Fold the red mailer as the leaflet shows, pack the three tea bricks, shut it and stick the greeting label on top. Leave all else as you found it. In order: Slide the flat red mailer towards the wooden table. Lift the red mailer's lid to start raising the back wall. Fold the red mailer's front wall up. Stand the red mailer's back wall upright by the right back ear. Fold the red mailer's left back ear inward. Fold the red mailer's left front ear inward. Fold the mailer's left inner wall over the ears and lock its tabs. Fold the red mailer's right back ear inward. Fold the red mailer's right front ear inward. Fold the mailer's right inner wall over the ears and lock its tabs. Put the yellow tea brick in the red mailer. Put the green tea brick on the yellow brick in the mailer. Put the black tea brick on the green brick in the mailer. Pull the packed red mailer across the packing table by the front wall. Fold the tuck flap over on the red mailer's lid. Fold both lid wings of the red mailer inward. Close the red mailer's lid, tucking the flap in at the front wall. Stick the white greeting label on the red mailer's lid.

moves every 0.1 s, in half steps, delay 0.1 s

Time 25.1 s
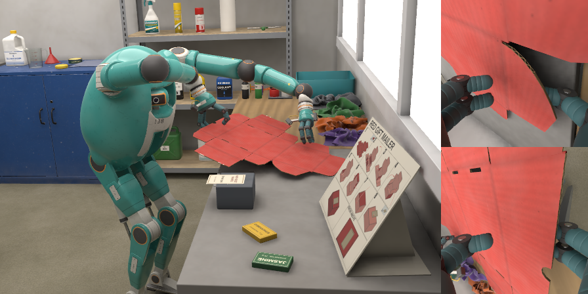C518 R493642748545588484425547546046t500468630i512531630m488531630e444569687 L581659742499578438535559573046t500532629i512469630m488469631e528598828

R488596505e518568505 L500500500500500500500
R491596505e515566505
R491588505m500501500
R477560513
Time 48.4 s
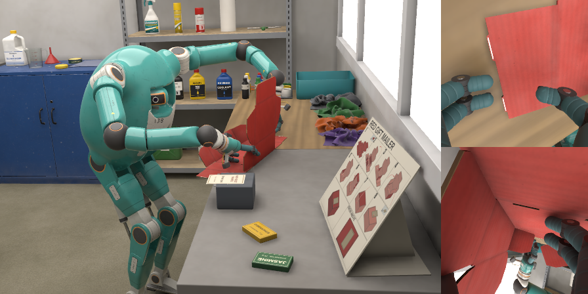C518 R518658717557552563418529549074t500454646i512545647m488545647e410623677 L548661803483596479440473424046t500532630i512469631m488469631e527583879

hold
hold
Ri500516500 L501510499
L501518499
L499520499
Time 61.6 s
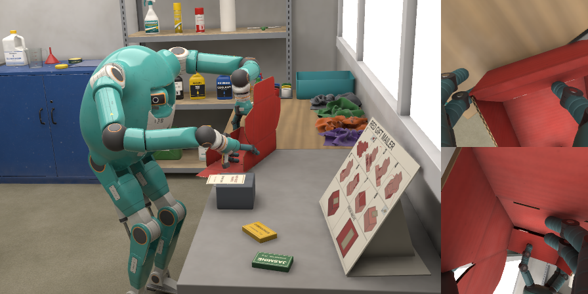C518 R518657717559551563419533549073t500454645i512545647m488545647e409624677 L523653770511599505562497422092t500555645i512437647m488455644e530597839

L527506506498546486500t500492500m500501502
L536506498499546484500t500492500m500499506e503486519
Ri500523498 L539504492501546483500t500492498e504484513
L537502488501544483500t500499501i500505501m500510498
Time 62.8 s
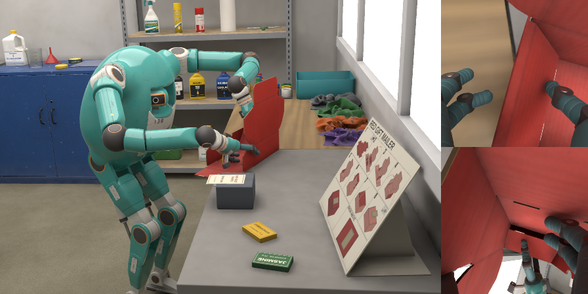C518 R518657718560550563420533550073t500454645i512544647m488545647e409624677 L539654765544588482465498406073t500546646i512443647m488468636e532592847

L505504490505518490500t500496500i500504500m500503496
Lt500496500m500503496
Ri500525497 Lt500496500i500503500
Lt500495499i500504499m500503498
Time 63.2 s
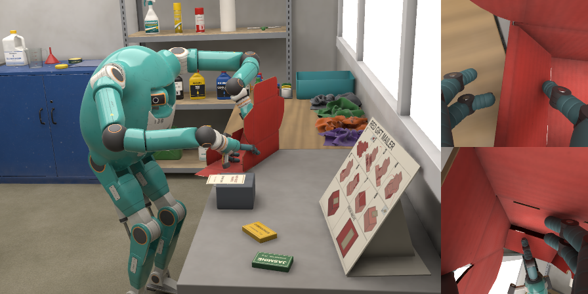C518 R518657718560550563420533550073t500454645i512544647m488545647e409624677 L539655764547586479455503411067t500543646i512447647m488471630e532592847

hold
Ri500525497 Li500503500
Rt500501500 Lt500496498i500502500m500502500
Rt500501500i500525498 Lt500496497
Rt500500499
Rt500499500i500526498 Lt500495496i500503500m500503500
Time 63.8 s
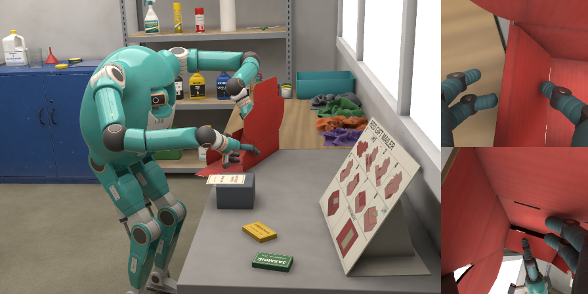C518 R518657718560550563420533550073t500454645i512545646m488545647e409624677 L539655764547586479455503411060t500540642i512452647m488475630e532592846

Rt500499500 Lt500495496
Rt500500501 Li500503500m500503500
Lt500496497i500502500m500502500
Lt500497497i500502500m500502500
Lt500497497i500502500m500502500
Lt500497497i500502500m500502500
Lt500497497i500502500m500502500
Rt500501499 L506504497t500497497i500502500m500502500
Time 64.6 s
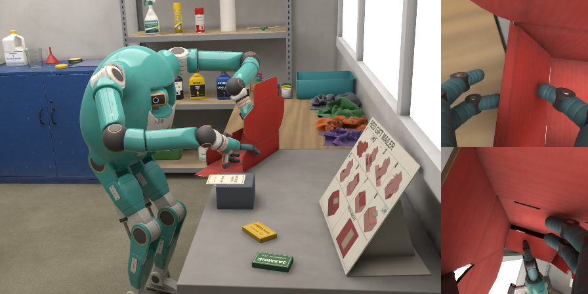C518 R518657718560550563420533550074t500454646i512545646m488545647e409624677 L539655764547586479455503411051t500536637i512456647m488479630e532592846

L511506498500502500500t500497497i500502500
L516508497500504500500t500497498m500502500
L517508495500504500500i500502500
L519508494500504500500t500497499
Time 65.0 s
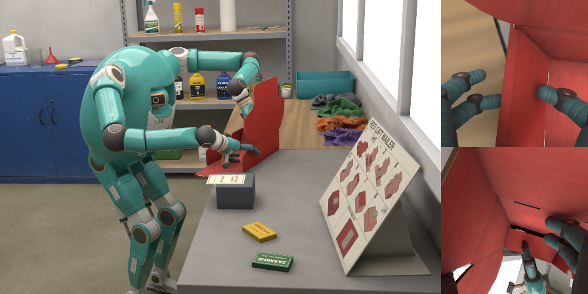C518 R518657718560550563420533550074t500454645i512545646m488545647e409624677 L541655764547586478454503411048t500534634i512458647m488481629e532592847

Ri500527497 L519508494501504499500t500497499m500501500
L514508495t500498499i500501500m500501500
Lt500498499i500501500m500501500
Lt500498499m500501500
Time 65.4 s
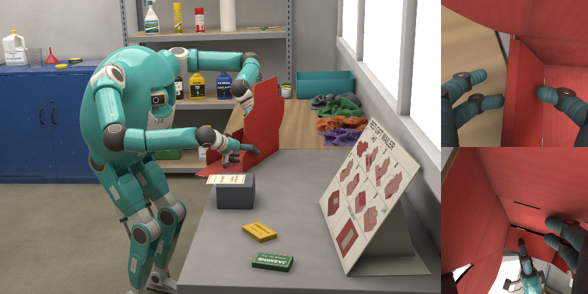C518 R518657718560550563420533550074t500454645i512545646m488545647e409624677 L544656763547585477452503413046t500533632i512459647m488482629e532592847

R501502499500500500500t500500501 Lt500498499i500501500
Lm500501500
L501500499t500498499i500501500
Ri500512498 Lt500498499
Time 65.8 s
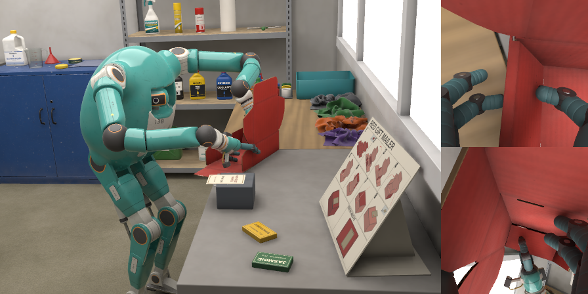C518 R519656718559550563420532550080t500454646i512558647m488545647e409624677 L544657762547586478452503413044t500532631i512460647m488483629e532593847

Ri500508499
Ri500505499
Ri500502499 Lm500501500
Ri500499500
Ri500497500
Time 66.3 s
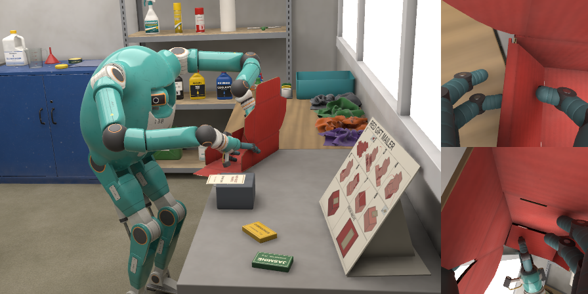C518 R518656718560550563420533550080t500454646i512558646m488545647e409624677 L544656762547585477452503412044t500533631i512460647m488483630e532592847

Ri500494500 Li500501499
Ri500492500 Lt500497499
Ri500491500 Li500502500
Rt500505499i500494501m500494500 Lt500496498m500502499
Rt500519498i500484501m500483499 L504504499500502500500i500502500m500503499
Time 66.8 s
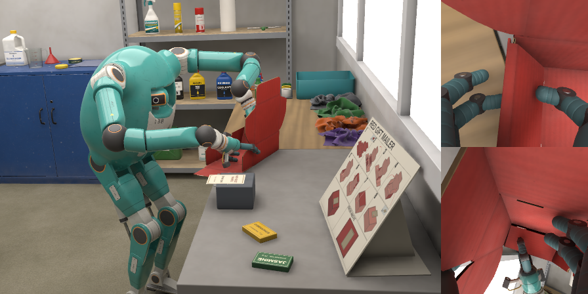C518 R518657718559550563420533550077t500454646i512552646m488545647e409624677 L544656762547585478452503412043t500532631i512461646m488483630e532592847

Rt500530494i500477500m500474496 L511506498500504500500t500496498i500503499
Rt500523495i500482499m500481496 L511508498t500496499i500503499m500504499
Rt500484501i500505500m500514501 Lt500494498i500505495m500507498
Rt500472503i500513500 Lt500494498i500505495
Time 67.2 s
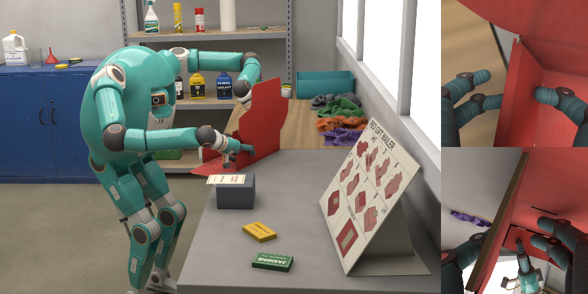C518 R518657718560550563420533550033t500477642i512532646m488524644e409624677 L546657762546585477450503413039t500530629i512464646m488484629e532593847

Lt500494498i500504496m500507498
Rt500491500 Lt500494498i500503497m500507498
Rt500500501 Lt500497500i500500498m500505499
R500500500t500502500m500501500 L500500500t500499500i500497498m500504500
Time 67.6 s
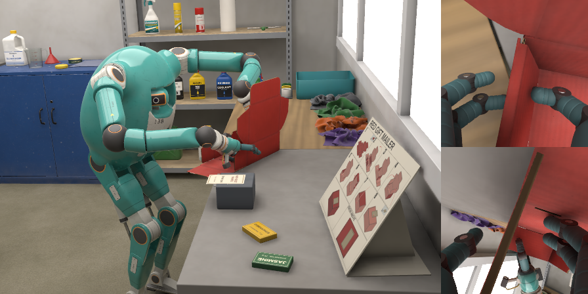C518 R518657718560550563420533550075t500451645i512543646m488544647e409624677 L546657762546585477450503413031t500526628i512470641m488487629e532593847

Rt500502500i500502500 Lt500500501i500495499m500502501
Lt500502501i500495500
Li500496500m500501500
L500504497
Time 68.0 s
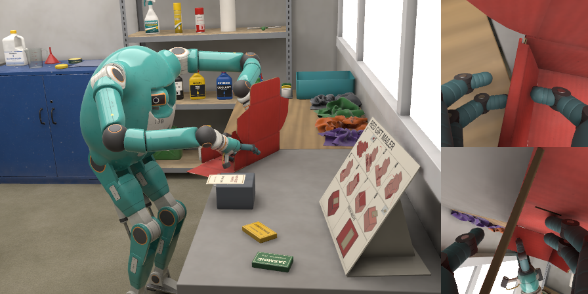C518 R518657718560550563420533550074t500454645i512545646m488545647e409624677 L546657762546585477450503413033t500527629i512466639m488487630e532593848

Li500498500
L500504500m500501500
hold
Ri500500501 Li500499500
hold
Lm500501500
L500506500t500496498i500503499m500504498
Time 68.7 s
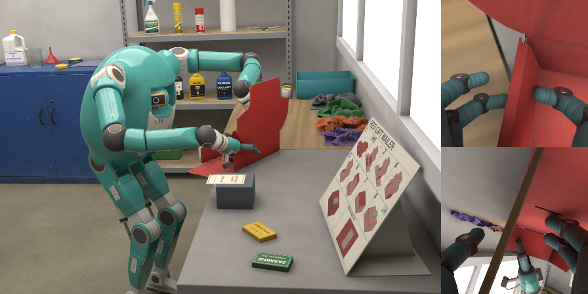C518 R518657718560550563420533550074t500454645i512545647m488545647e409624677 L546657762546585477450503413037t500529630i512463639m488487630e532593847

Ri500500499 L500510500t500489496i500511498m500509496
L500514500t500484493i500517496m500513493
L500514500
L500518500t500486494i500510495m500514493
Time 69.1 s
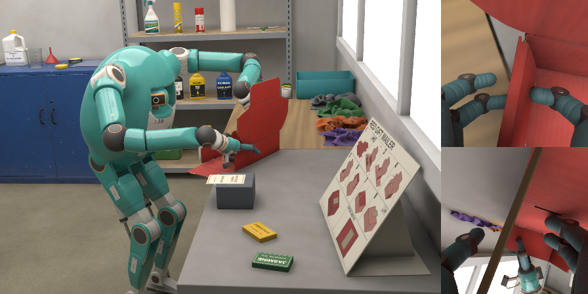C518 R518657718560550563420533550074t500454645i512545646m488545647e409624677 L546658762546585476450503413027t500525628i512475636m488487629e532593847

L500522503501500501500t500481493i500508490m500520492
L500526503t500481493i500506490m500522491
L501532504t500480491m500521492
L503534506i500500498m500523491
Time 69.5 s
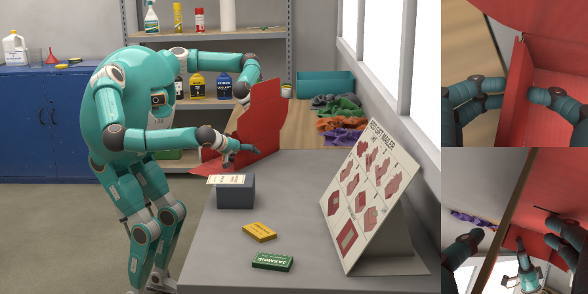C518 R518657718560550563420533550074t500454645i512545646m488545647e409624677 L545658761546585475449502414020t500522628i512485626m488485630e531594847

L503534506
hold
Lt500481491m500525488
Ri500501501
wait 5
Ri500501500
hold
hold
hold
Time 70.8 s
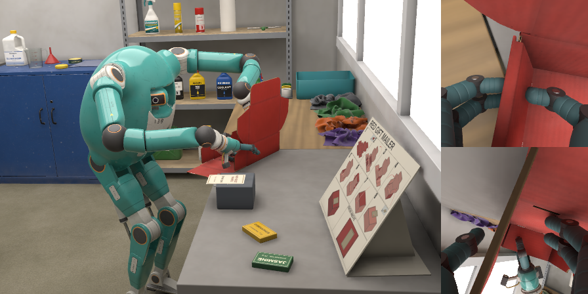C518 R518657718560550563420533550074t500454645i512545647m488545647e409624677 L545658761546585475449502414019t500520627i512484626m488484631e531594847

L502534509
hold
Ri500501499
hold
hold
hold
Ri500500501
hold
hold
Ri500499500 L501536507
hold
hold
hold
hold
hold
hold
L501538507
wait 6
R496504501499508501500
R488504508498514504500
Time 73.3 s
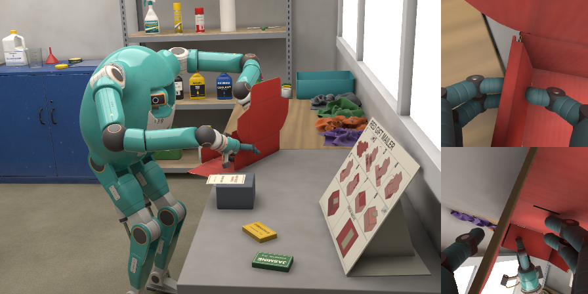C518 R518657718560550563420533550074t500454645i512545647m488545647e409624677 L545658761546585475449502414019t500520627i512484626m488484631e531594847

R484504509498518504500 L501538507
R484502509498518504500i500501500
R485504508500518503500
R487504509500516503500
